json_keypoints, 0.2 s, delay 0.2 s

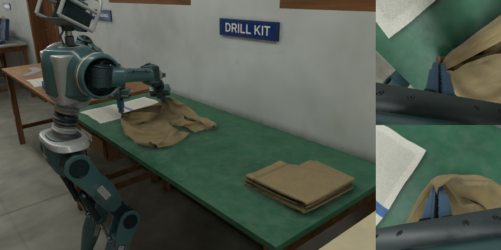R 599 186 883, 47 34 -81, 69 -72 10, 4. L 322 187 889, 0 1 -100, 70 -71 -1, 3. Base. Camera -539 -1602 1519, 55 76 -35, 80 -60 -4
{"right": {"points": [542.6, 145.0, 980.9, 591.3, 194.5, 882.3, 607.7, 177.2, 884.6]}, "left": {"points": [322.3, 186.0, 1008.9, 330.4, 178.9, 888.8, 314.4, 195.2, 889.0]}, "base": [0.0, 0.0, 0.000]}

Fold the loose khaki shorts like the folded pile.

{"right": {"points": [542.5, 145.3, 967.0, 592.6, 193.4, 868.7, 606.3, 179.0, 870.6]}, "left": {"points": [322.4, 185.7, 995.2, 329.8, 179.2, 875.1, 314.9, 194.4, 875.3]}, "base": [0.0, -0.2, 0.000]}
